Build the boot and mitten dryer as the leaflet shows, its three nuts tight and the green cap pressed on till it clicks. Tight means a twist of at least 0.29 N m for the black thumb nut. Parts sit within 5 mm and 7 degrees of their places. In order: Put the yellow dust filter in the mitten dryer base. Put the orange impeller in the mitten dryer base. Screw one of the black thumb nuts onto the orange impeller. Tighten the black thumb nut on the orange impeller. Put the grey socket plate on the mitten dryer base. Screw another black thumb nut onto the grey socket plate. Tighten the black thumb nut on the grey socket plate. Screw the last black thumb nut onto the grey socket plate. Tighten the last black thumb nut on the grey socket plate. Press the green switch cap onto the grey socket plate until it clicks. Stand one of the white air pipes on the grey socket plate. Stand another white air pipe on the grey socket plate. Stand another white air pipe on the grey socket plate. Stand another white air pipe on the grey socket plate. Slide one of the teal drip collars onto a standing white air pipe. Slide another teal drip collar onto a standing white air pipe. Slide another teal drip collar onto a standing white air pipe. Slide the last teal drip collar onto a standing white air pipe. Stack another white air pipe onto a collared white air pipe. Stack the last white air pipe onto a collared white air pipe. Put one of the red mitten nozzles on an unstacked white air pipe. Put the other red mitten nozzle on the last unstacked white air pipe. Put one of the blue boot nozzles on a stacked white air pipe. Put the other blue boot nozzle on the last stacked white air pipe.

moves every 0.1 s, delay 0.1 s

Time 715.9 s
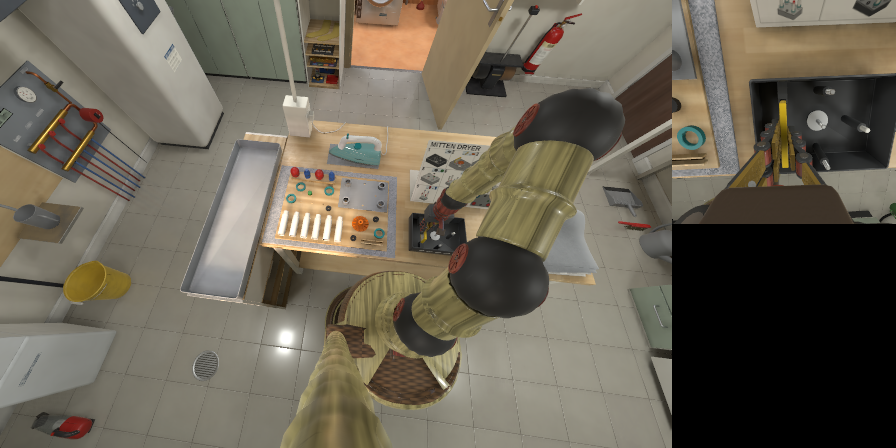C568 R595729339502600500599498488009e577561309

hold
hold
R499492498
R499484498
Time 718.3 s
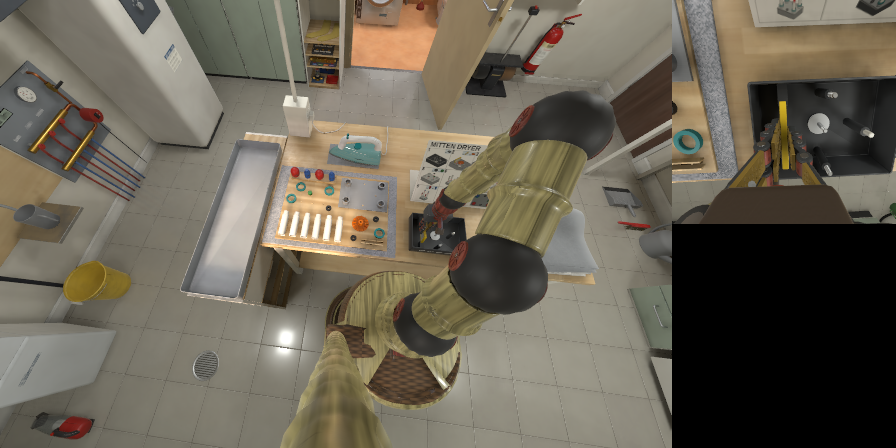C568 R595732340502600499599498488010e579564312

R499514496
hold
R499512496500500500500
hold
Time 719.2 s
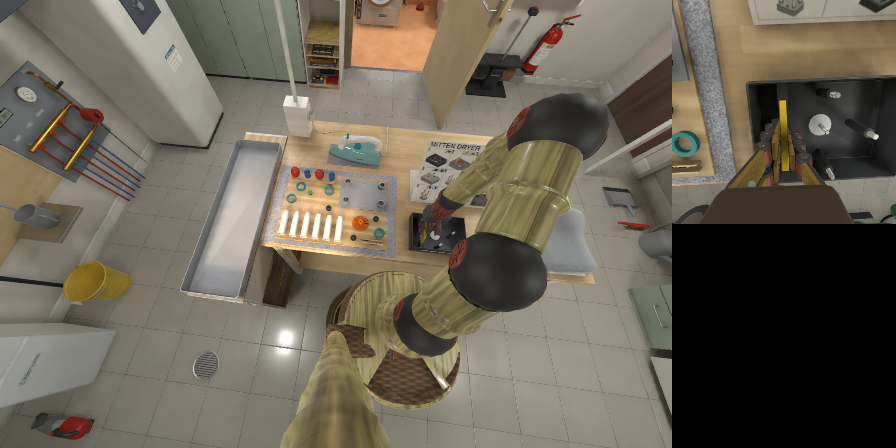C568 R595733341502600500599498487009e579564312

R500472497
R499476497
R499487498
hold
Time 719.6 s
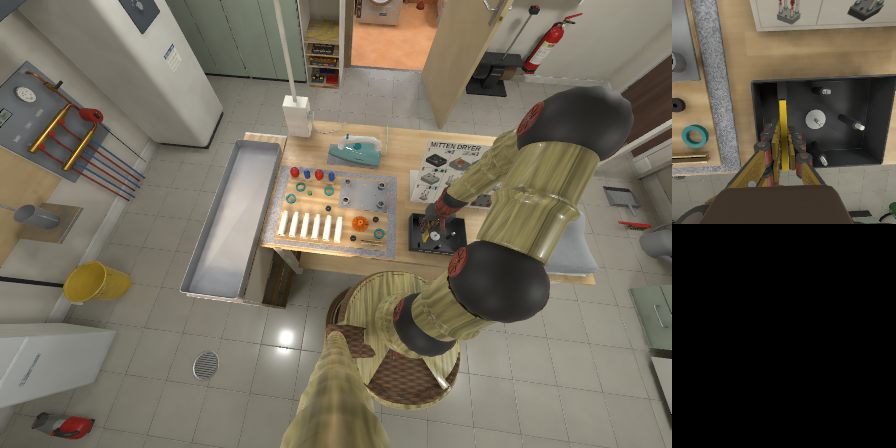C568 R595725339502600500599498487009e576557307

R500501501
hold
R500500499
hold
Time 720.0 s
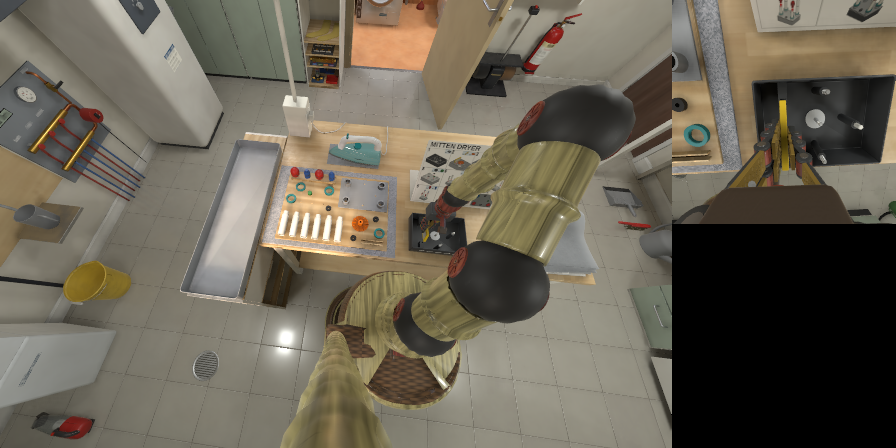C568 R595725339502600500599498487009e576558307

hold
hold
hold
hold
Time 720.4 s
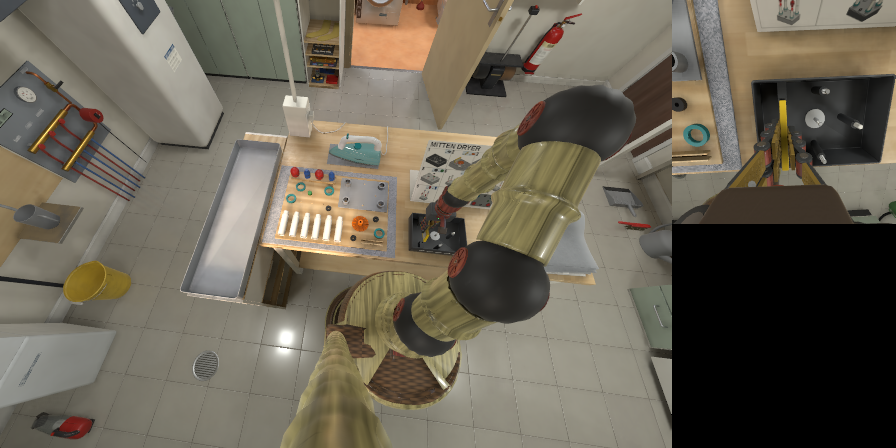C568 R595725340502600500599498487009e576558307

hold
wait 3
R499503501500500499500
R498507503
R498509502
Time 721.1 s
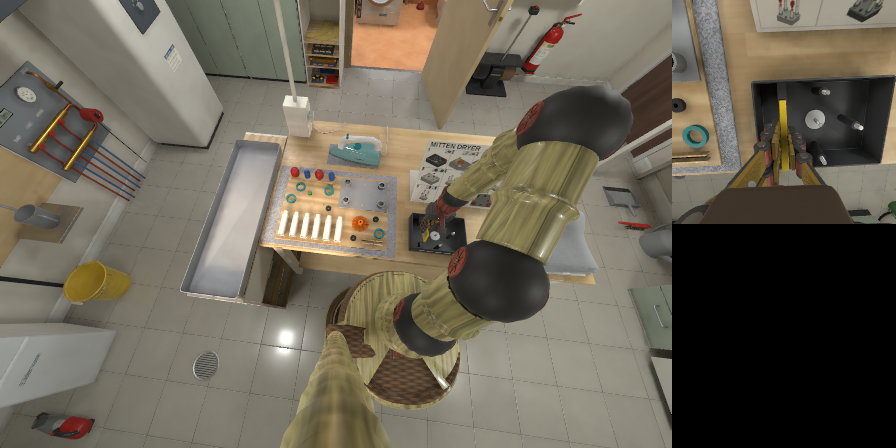C568 R595726340503600500599497487009e576558307

R499508500
hold
R500501498
hold
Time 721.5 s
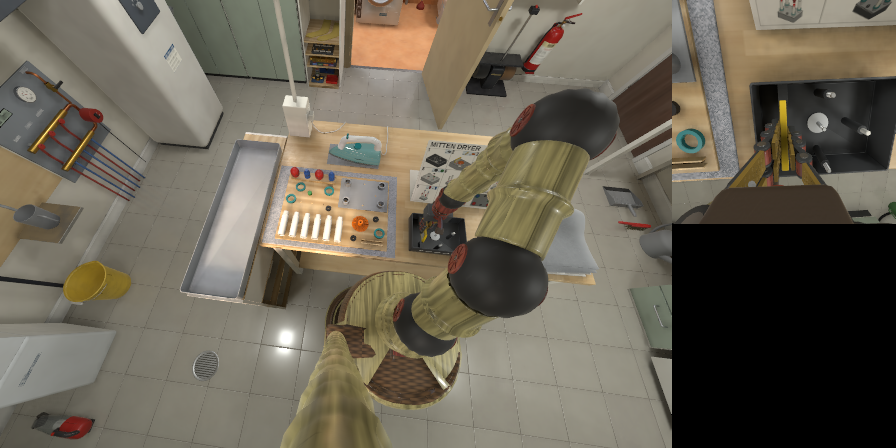C568 R595729340503600500599497488009e577561309

hold
hold
R499506500
R499514499
R499517499
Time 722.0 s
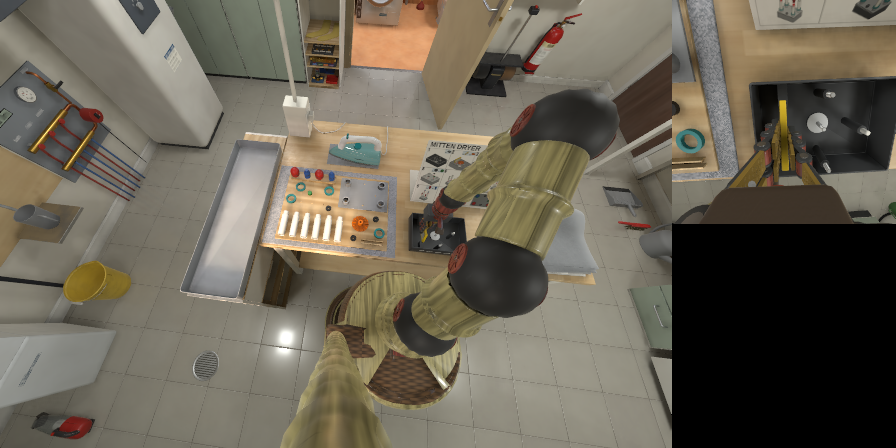C568 R595731341503600500599497487009e578564312

R499513499501500499500
R499510500
hold
hold
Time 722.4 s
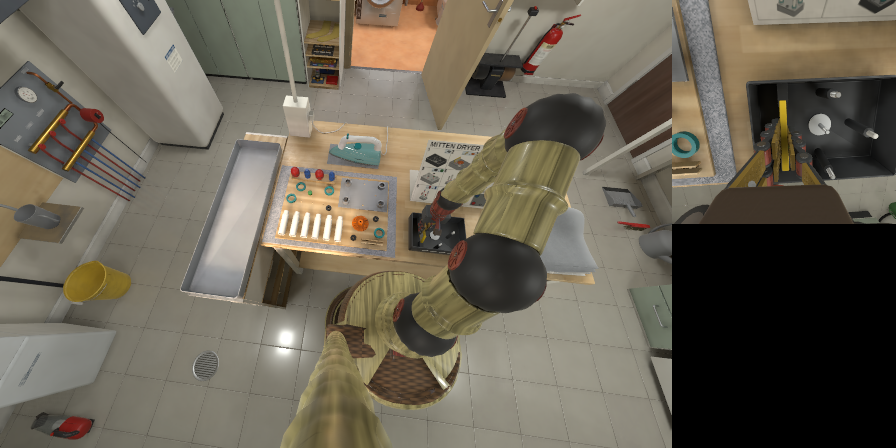C568 R595733342504600500599496487009e578565314

R500503499502500501500
R500497499503500502500
R499494500507499502500
R500492499510499500500
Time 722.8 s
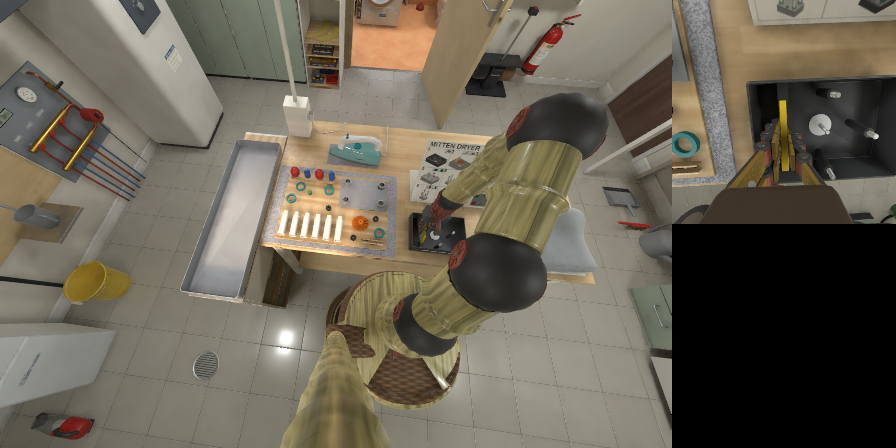C568 R595733341502600501599498487009e579563311

R500491498510500498500
R500491496508500498500
R500493496508500499500
R500494496508500499500
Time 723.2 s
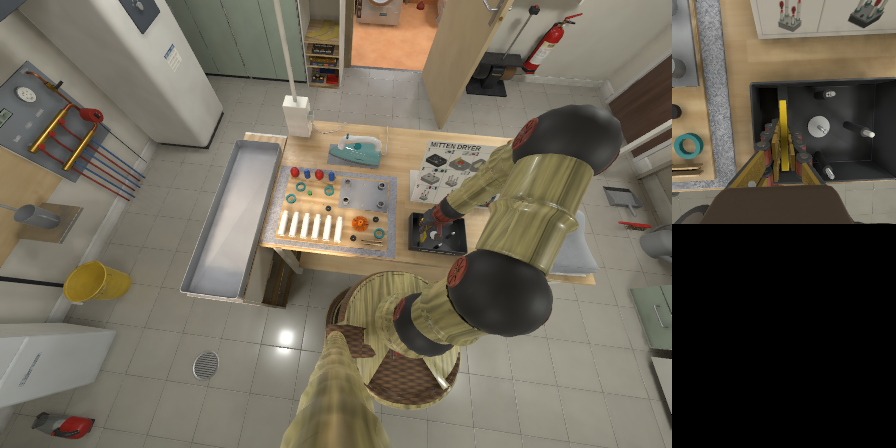C568 R595730340504599514599498488009e574564297

R500495497508500499500
R500496498506500499500e488507476
Re495503491
hold
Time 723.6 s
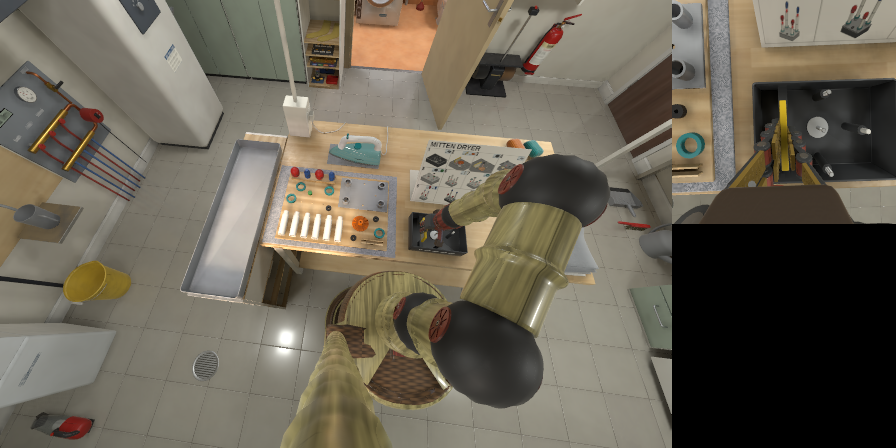C568 R595729340504597523599499488009e570567287

hold
hold
hold
hold
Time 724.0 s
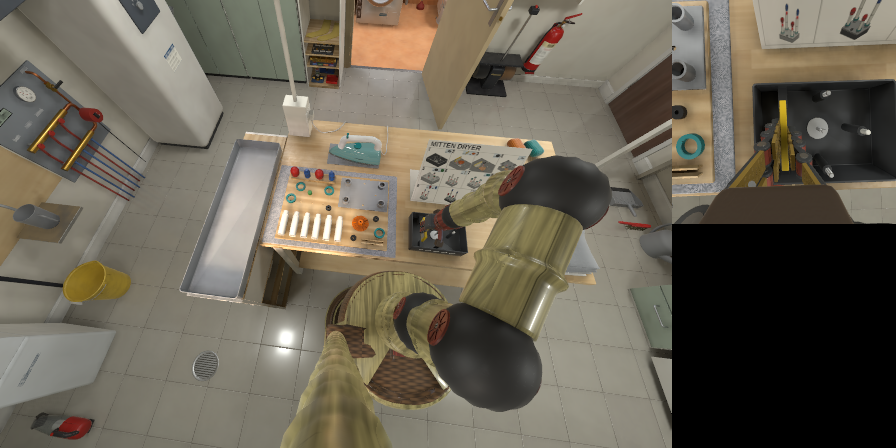C568 R595729340504597523599499488009e569566286

R500499497
hold
hold
hold
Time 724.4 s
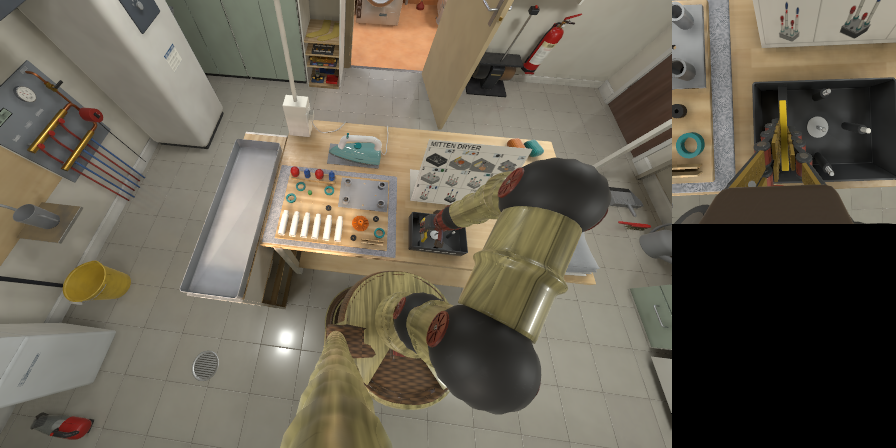C568 R595729339504597523599499488009e569567286

R500499499501501499500
hold
R500500499
R500501499
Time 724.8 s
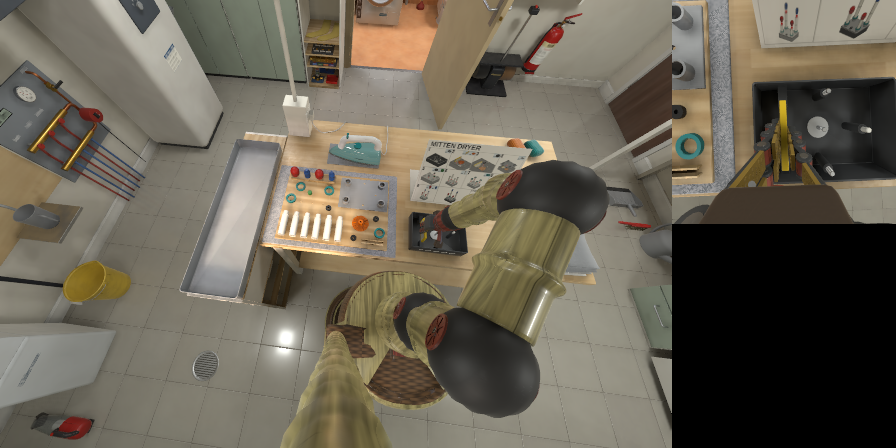C568 R595729339505597524599498487009e569567285

R500502499
R500502498
R500502498501500499500
R500503498
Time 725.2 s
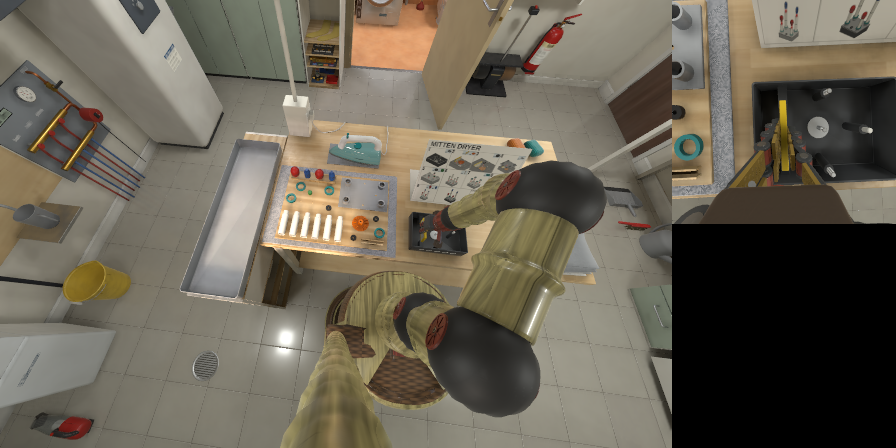C568 R595730340505597524599498487009e569568285

hold
hold
R500500498
R500498498
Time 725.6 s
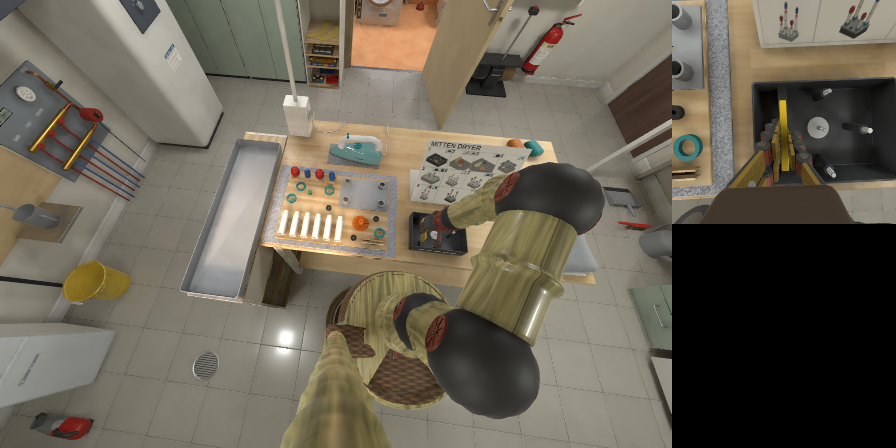C568 R595730340505597524599498487009e569568285

hold
R500498499
R501498500
R501498501
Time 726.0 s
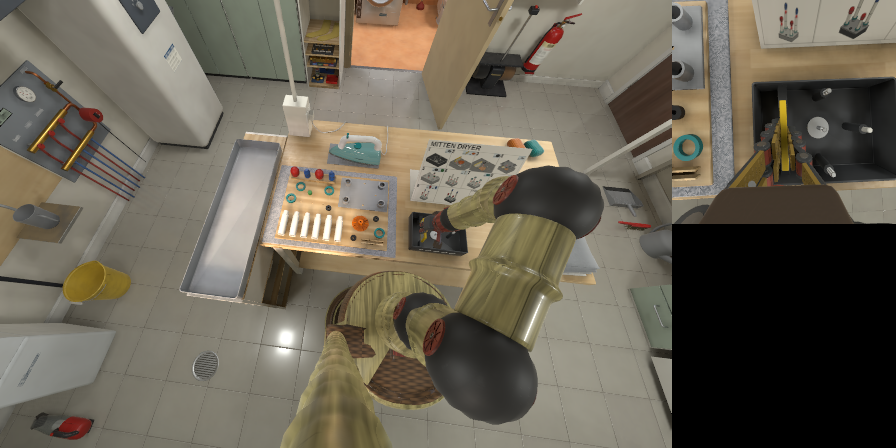C568 R595729340505597525599498487009e568568284

R501500501
hold
R500502499
R500503499
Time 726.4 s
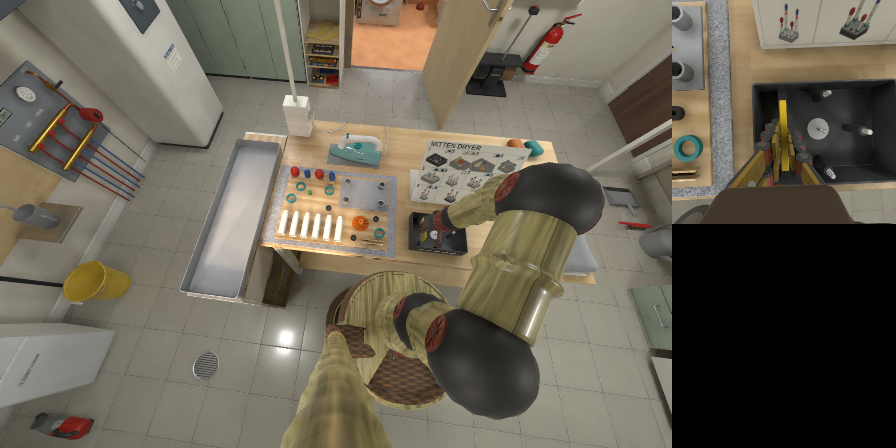C568 R595730340505597524599498487009e569568285

R500504499501501500500
hold
hold
R500502498
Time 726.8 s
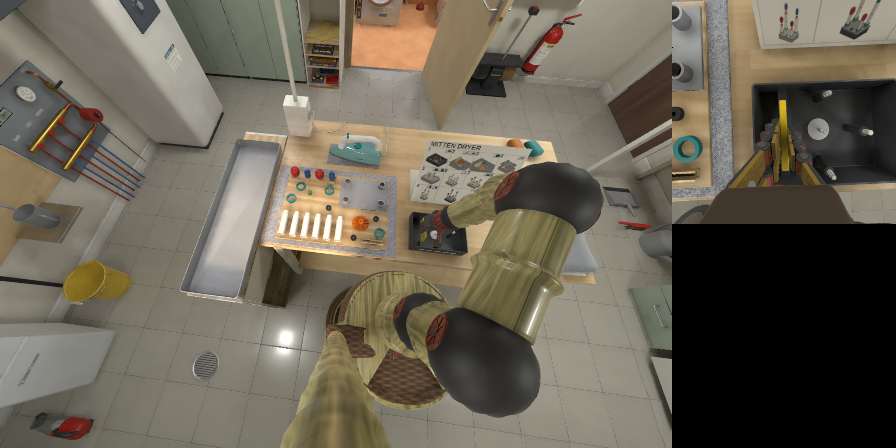C568 R595730341505597524599498487009e569568286

hold
R500501498
R500499498
R500497498
R500497497503501499500
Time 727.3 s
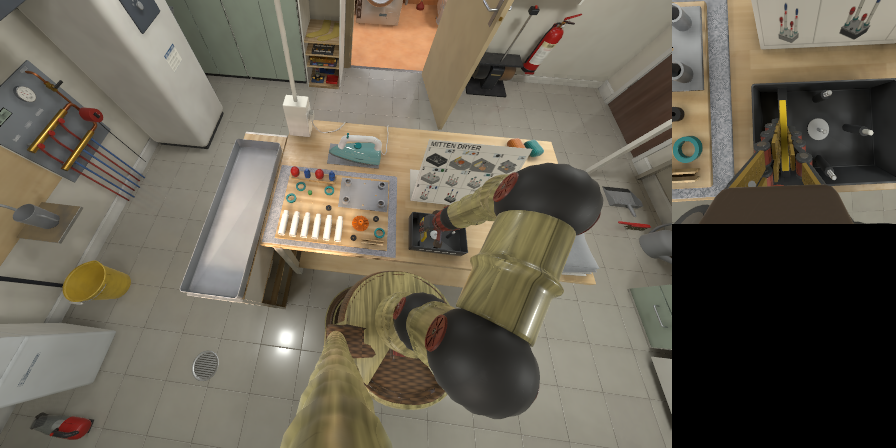C568 R595730340505597525599498487009e568569284

R500496497504501499500
R500496496504500499500
R500496497504500499500
R500498498504501499500e495505491
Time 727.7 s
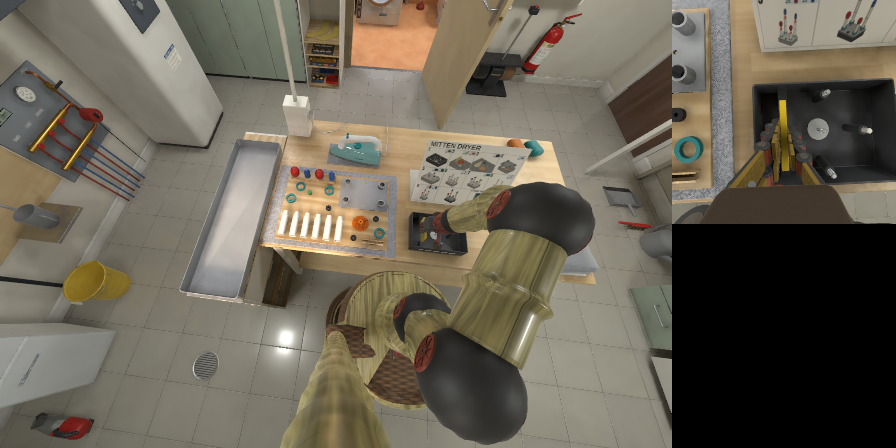C568 R595729340506596529599498486009e565571278

hold
hold
hold
R500498499
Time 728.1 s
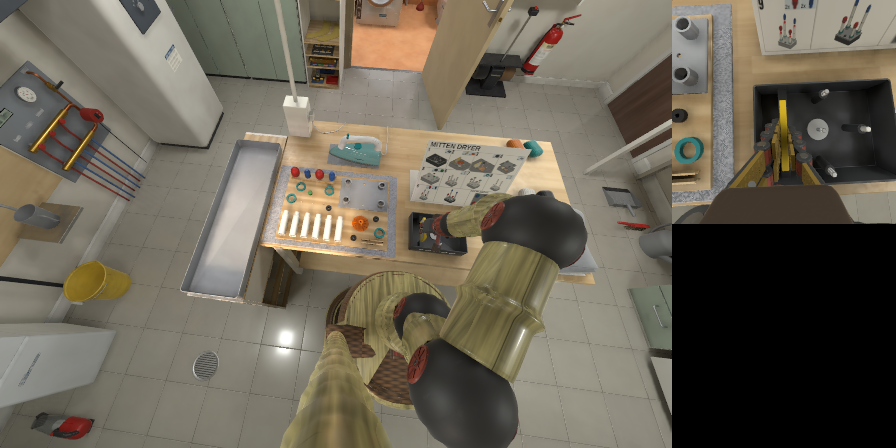C568 R595730340506595532599498486009e564572275

R500498499
hold
hold
hold
hold
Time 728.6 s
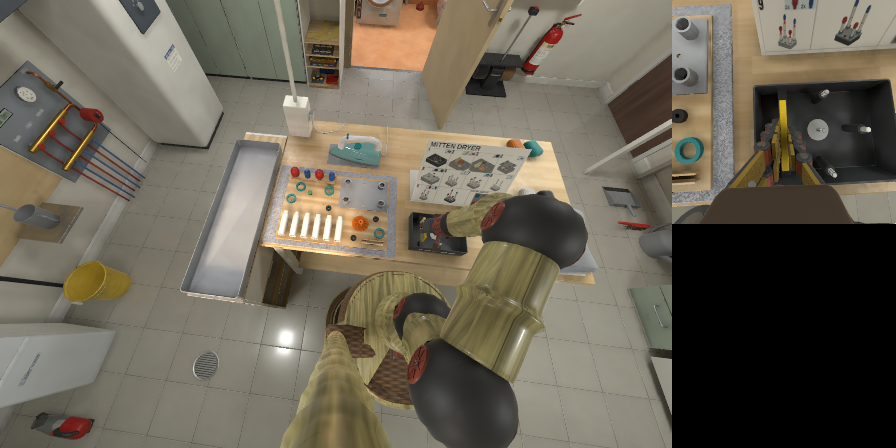C568 R595729340507595532599498486009e564572275

R501499500
hold
hold
hold
R500500499
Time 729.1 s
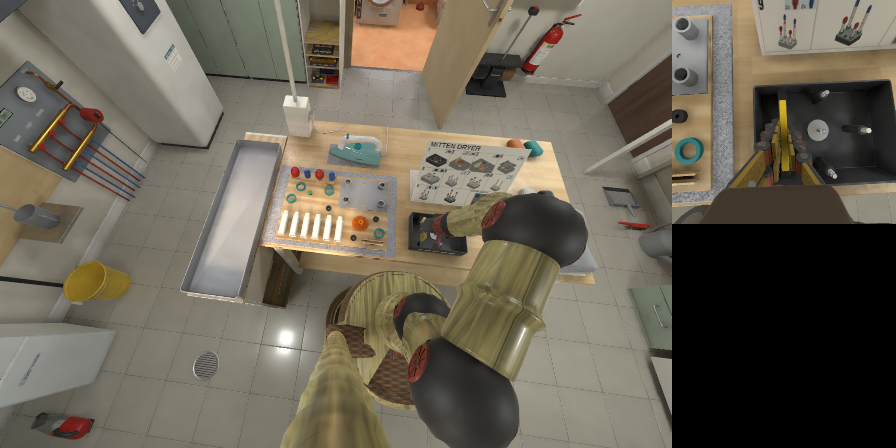C568 R595730340506595532599498486009e564572276

R500501499
R500503499
R500503499e502503503
Re502502503
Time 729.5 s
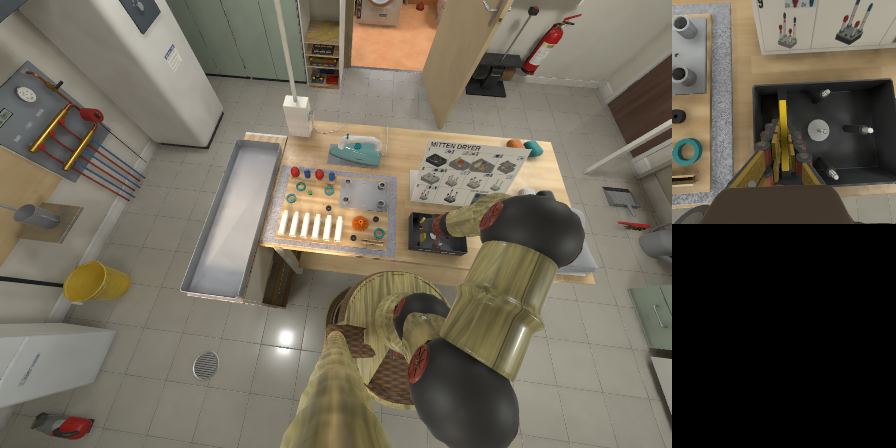C568 R595731340507595532599498485009e564574276

hold
hold
R500501499502500500500e501502501
R500504498503500499500e501506500
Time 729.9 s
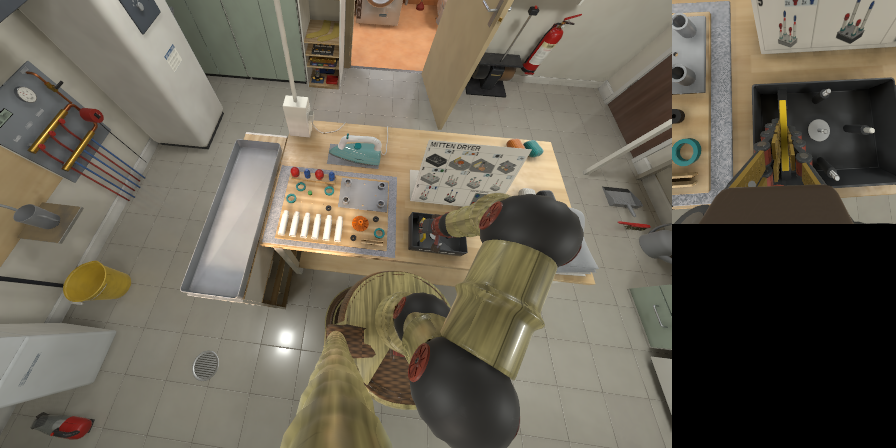C568 R595731340507594532599498486009e564574276

R500507498503500499500
R500507499503500499500e504507503
R500507499e507505508
R501508499e508505510
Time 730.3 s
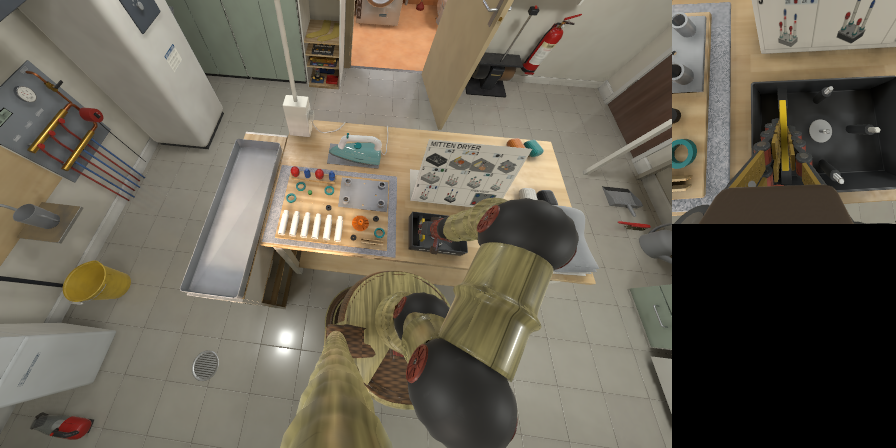C568 R595734340507593536599498486009e564576276

R501508500e506507507
R501505500e504505505
R500502500e503503504
Re501502503
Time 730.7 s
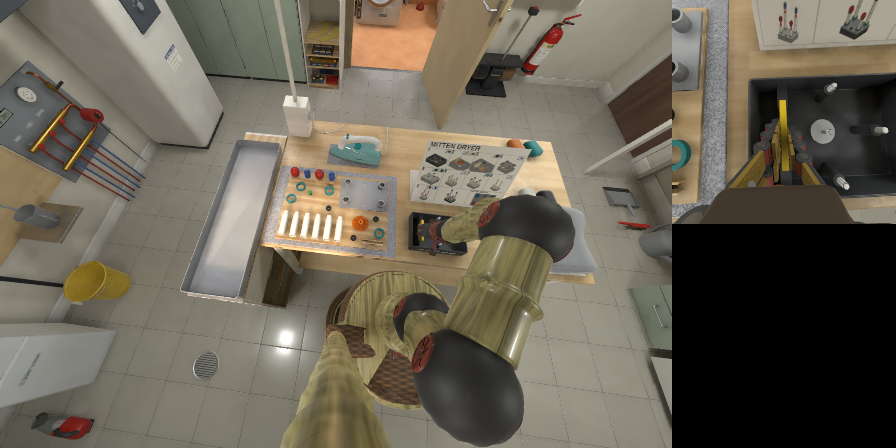C568 R595737340507593536599498486009e567577279

hold
hold
R500502499500500500514
hold
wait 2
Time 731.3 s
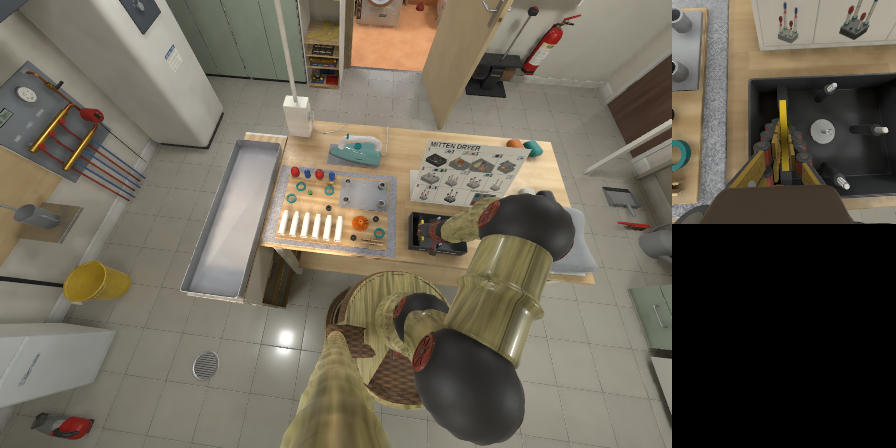C568 R595737340507593536599498486009e567578279

hold
hold
R500497498
hold
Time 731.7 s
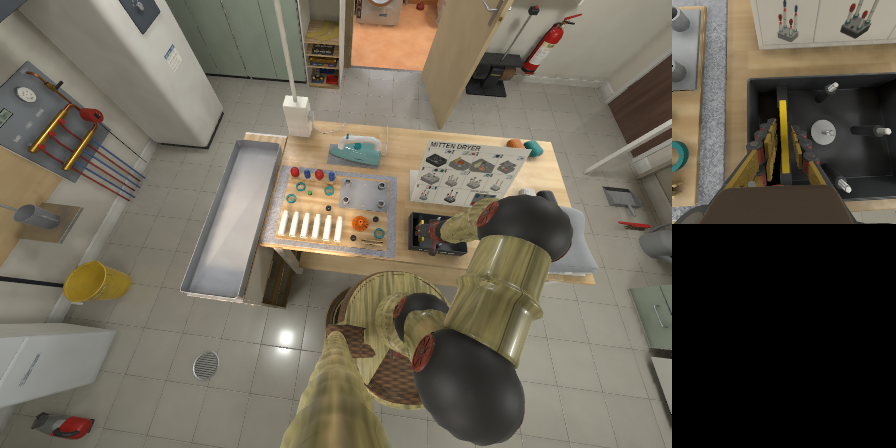C568 R595738340507593536599498486023e566578278

hold
hold
R500489499
R499477499500500500512
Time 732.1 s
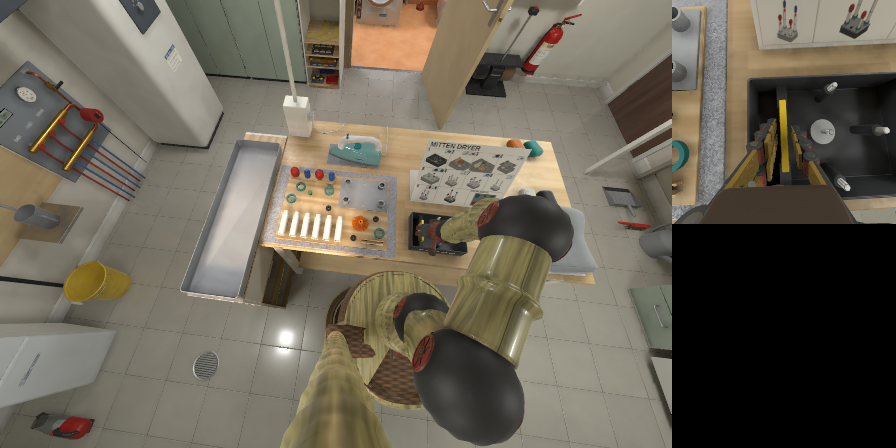C568 R595737339507593536599498486023e566577278

R498464500
R494461500499500501500
R485463502497500501500
R474471504494500501500
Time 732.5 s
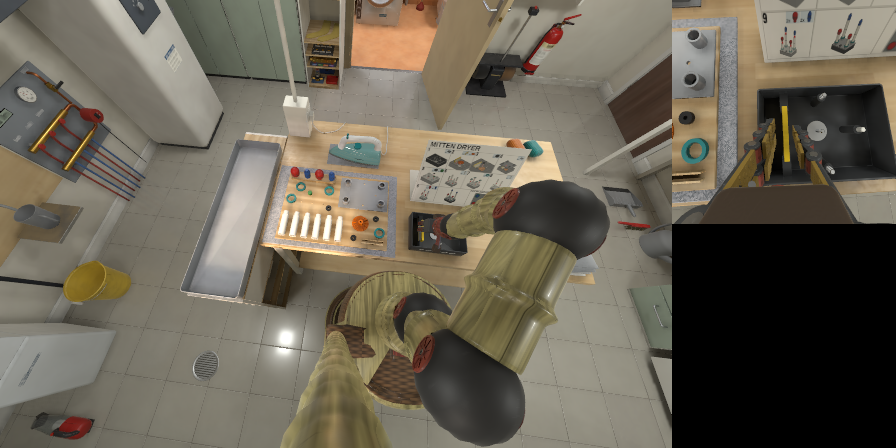C568 R593722340507593535599498485034e565563279

R462481507493500501500
R452491509492499502500
R445497509491499503500
R444500509491499503500
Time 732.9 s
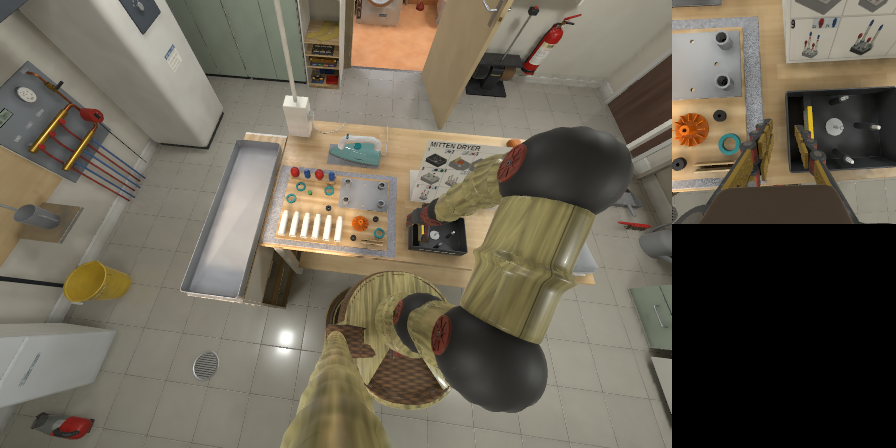C568 R575717344506597525599498486035e560553292

R449501509492499502500
R456501507494499502500
R462500505495499502500
R473500502496500502500
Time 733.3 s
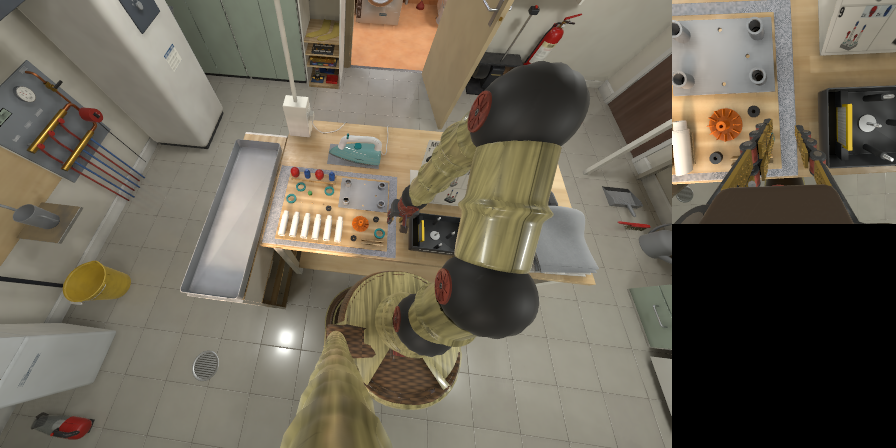C568 R557718347504599515599498487035e552549307

R483500501
R490500501498500502500
R491500500
R490501500498500501500
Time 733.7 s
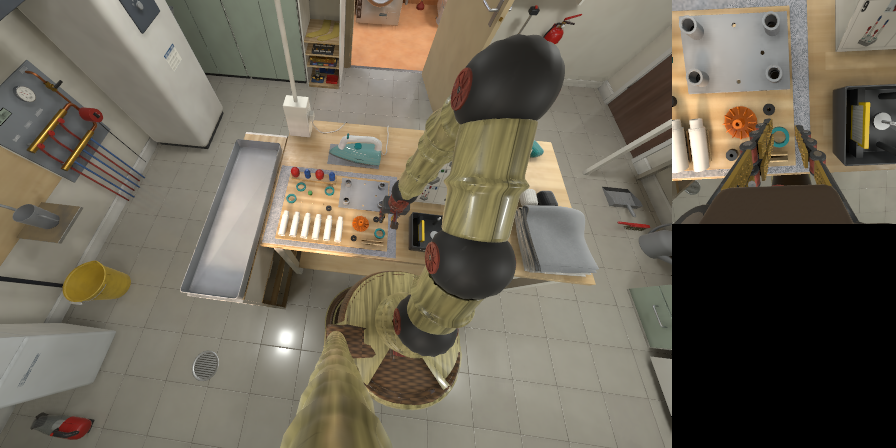C568 R552718348502599512599499487035e549547315

R489500502
R489500501
R490501500499499500500
R491501498498499500500
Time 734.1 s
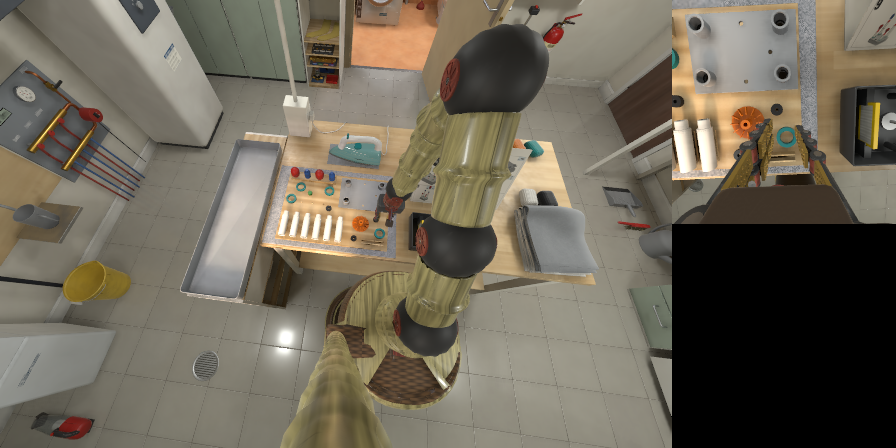C568 R547718349503599511599499487035e545547317

R490501499497500501500e493505507
R485501503497500501500
R485502499
R485493499
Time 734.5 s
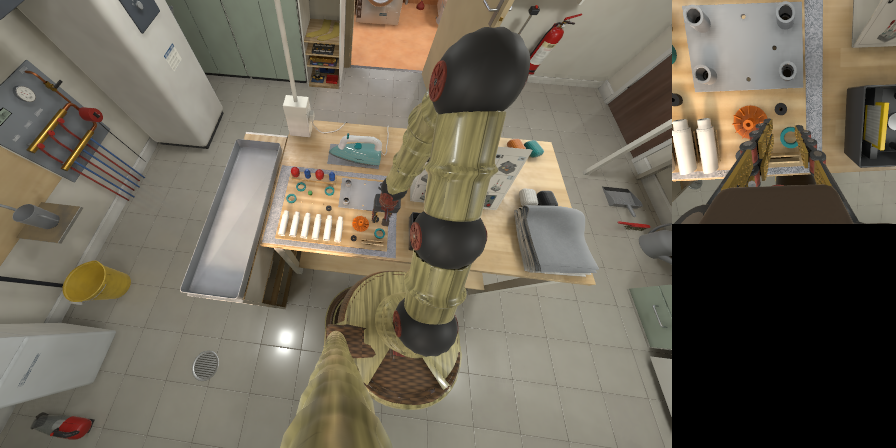C568 R545720349503600508599498487035e544549320

hold
hold
hold
hold
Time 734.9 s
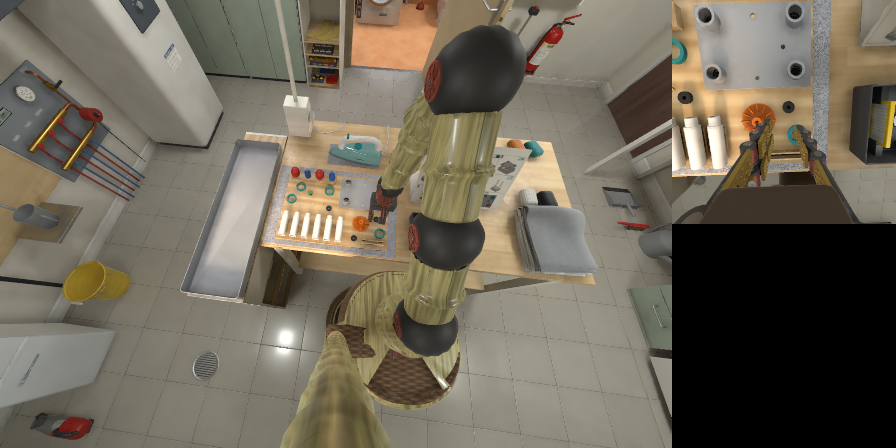C568 R542719350502600507599499488035e542548319

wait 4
R501499498
hold
hold
R493502500
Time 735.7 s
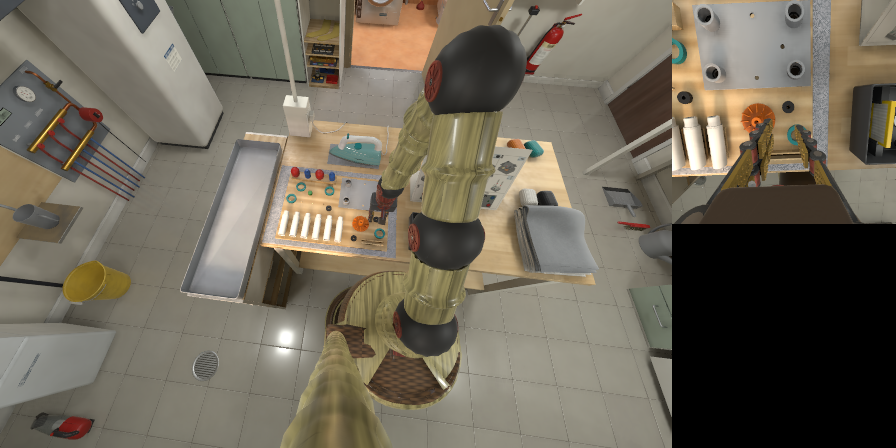C568 R542719350502600507599499488035e542548319

R485506502499500499500
R480514503499500498500
R483521504499500497500
R490526502499501498500
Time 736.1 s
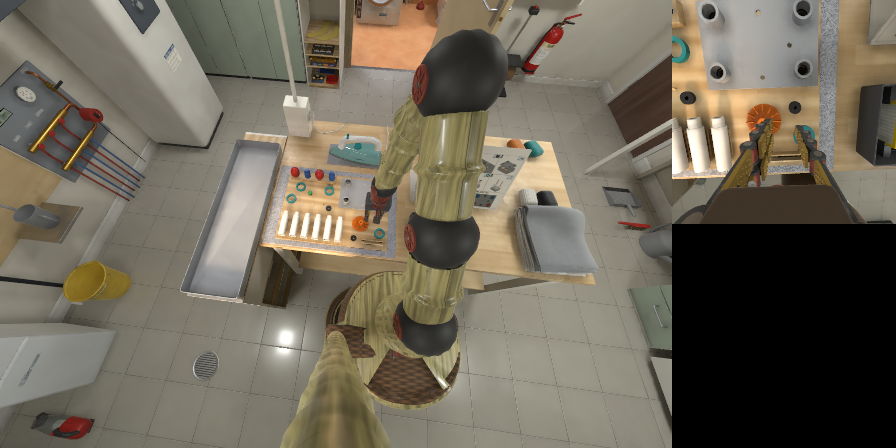C568 R536723351504600506599497488035e535554324

R497525500
R502522498500500500500
R503516499
R502509499
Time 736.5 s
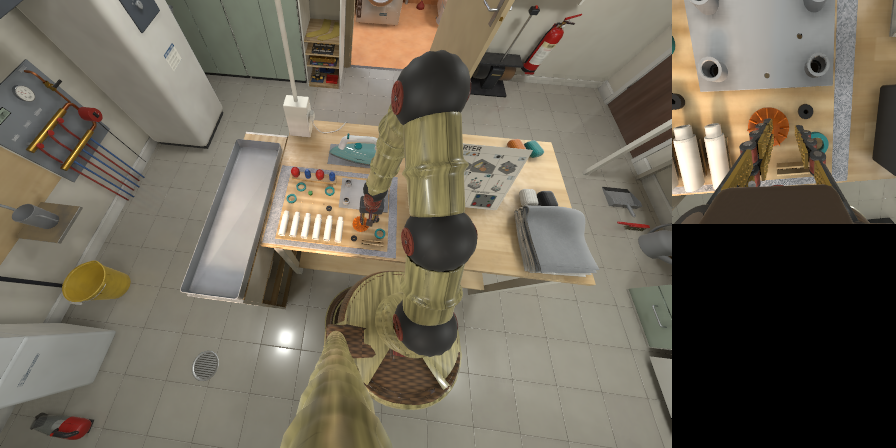C568 R534733352505600504599495487035e534562328

hold
hold
R501502497500500500465
hold
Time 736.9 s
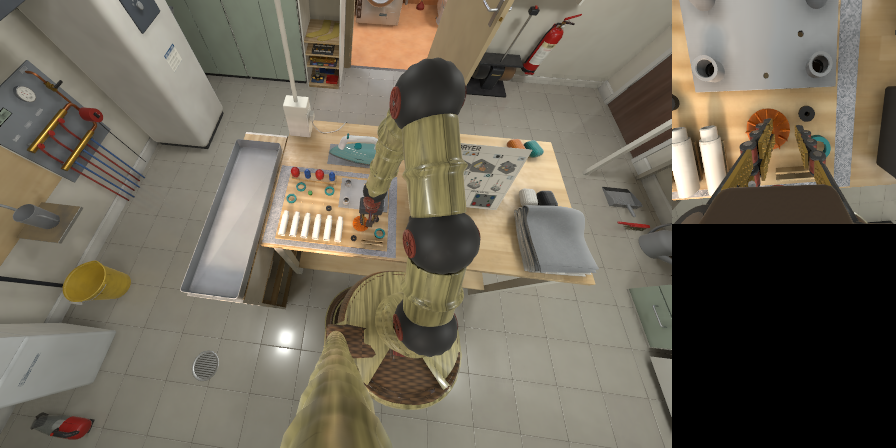C568 R534734352505600505599496488035e534563328

hold
hold
hold
hold
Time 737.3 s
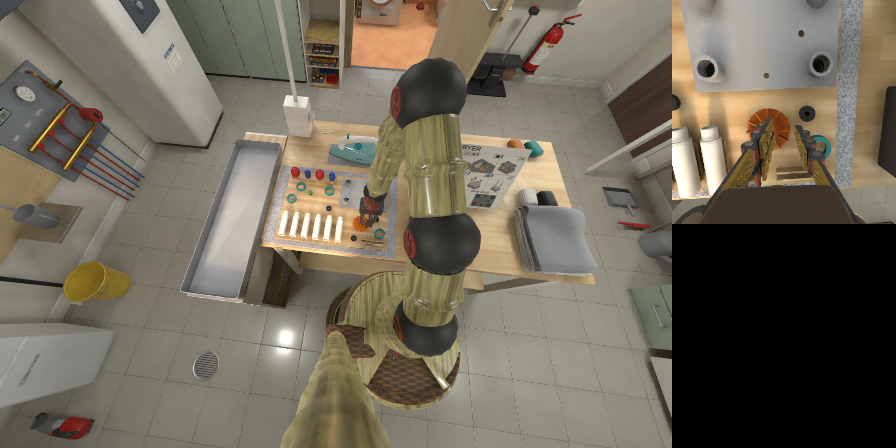C568 R534734352504600505599497487027e534563328

hold
R502500499
hold
hold
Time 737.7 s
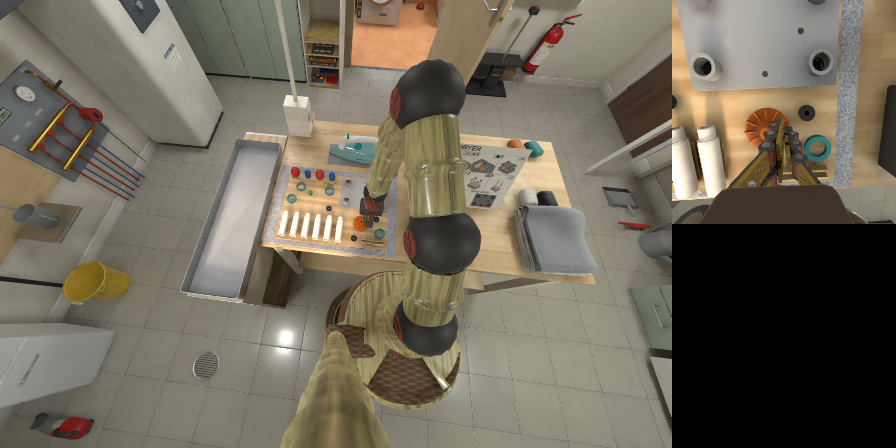C568 R534735352505600504599496487000e533563328

hold
hold
hold
R501499498500500500535
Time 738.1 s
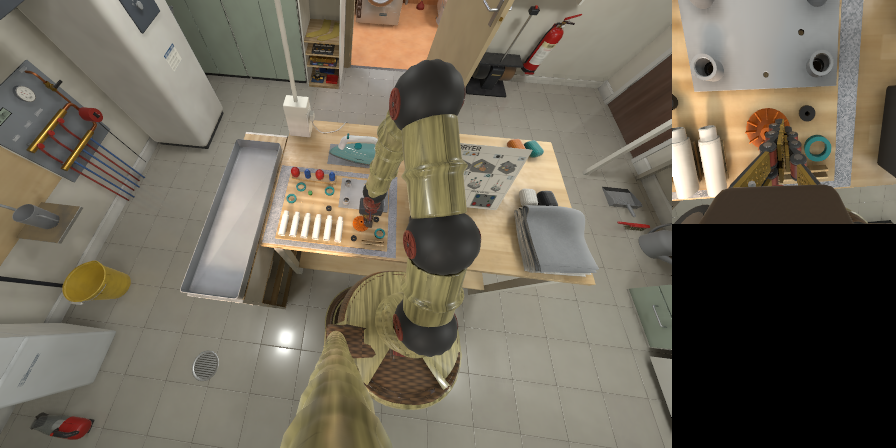C568 R534735352505600505599496488000e533563328

hold
hold
hold
hold
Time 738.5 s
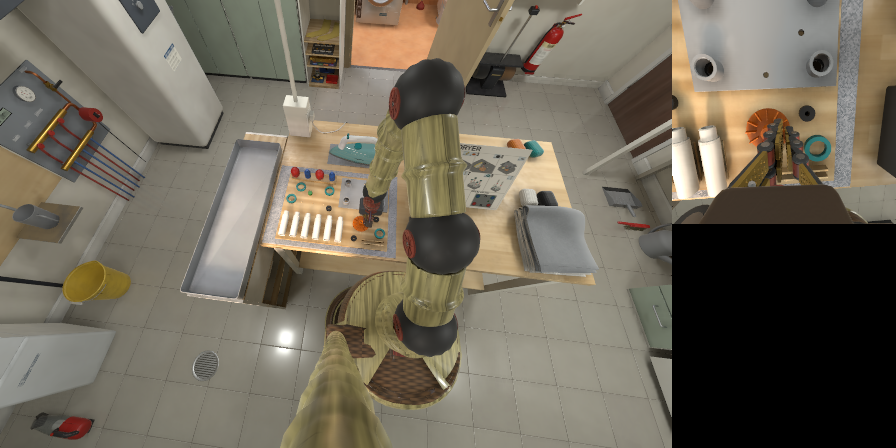C568 R534735352505600504599495488010e533563328

hold
hold
hold
hold
